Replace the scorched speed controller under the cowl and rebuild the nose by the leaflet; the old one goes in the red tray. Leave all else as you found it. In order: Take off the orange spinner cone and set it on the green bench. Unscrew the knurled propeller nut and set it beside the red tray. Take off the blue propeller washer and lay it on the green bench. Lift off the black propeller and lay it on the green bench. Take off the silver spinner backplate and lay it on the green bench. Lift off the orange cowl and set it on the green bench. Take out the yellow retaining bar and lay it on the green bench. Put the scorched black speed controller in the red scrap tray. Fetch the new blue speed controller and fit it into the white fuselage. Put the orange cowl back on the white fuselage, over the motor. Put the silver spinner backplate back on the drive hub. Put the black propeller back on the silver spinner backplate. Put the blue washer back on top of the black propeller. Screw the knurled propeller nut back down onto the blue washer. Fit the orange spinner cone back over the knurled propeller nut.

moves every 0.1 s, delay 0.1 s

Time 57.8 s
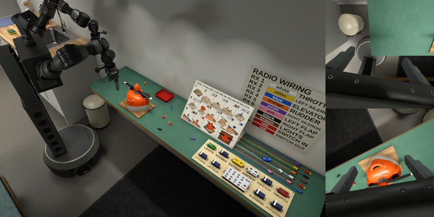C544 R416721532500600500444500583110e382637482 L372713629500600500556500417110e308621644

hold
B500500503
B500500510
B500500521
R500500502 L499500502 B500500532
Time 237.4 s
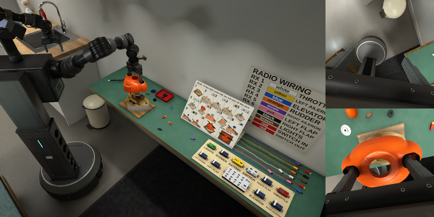C544 R452725552500600501573501432105e416638504 L281713634500600500600500508110e236621585

R502526500499499500500
R500526500
R499523500
R500519500
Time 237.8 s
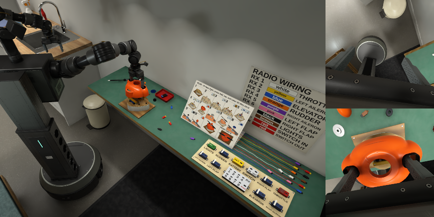C544 R453735552499600500574500433105e420644503 L281713634500600500600500508110e236621585

R499512500
hold
hold
hold
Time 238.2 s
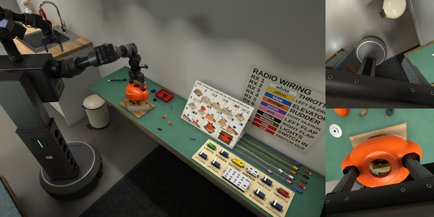C544 R453740552500600500574500433105e421647503 L281713634500600500600500508110e236621585

R500500500
R500503500
R500512500
R500520500
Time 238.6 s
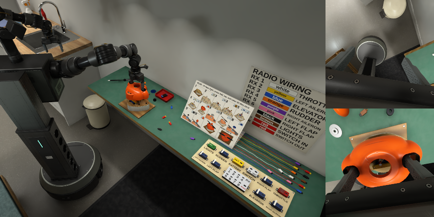C544 R453742552500600500574500433105e422648504 L280713634500600500600500508110e236621585

R500524500
R500523500500500499500
R500518500
R499513500
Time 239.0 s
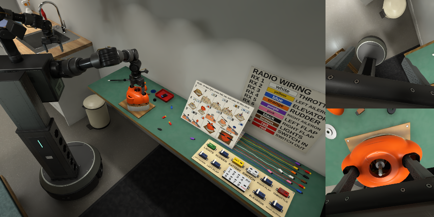C544 R453750552500600500574500433105e424652504 L281713634500600500600500508110e236621585

R499509500
R500506500
hold
hold
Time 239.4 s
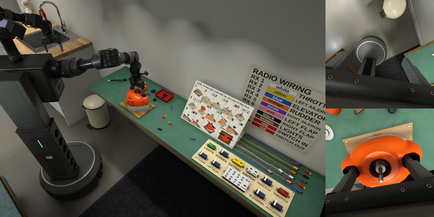C544 R453754552500600500574500433105e426654505 L281713634500600500600500508110e236621585

hold
R499501500
R499502499
hold
R500501500
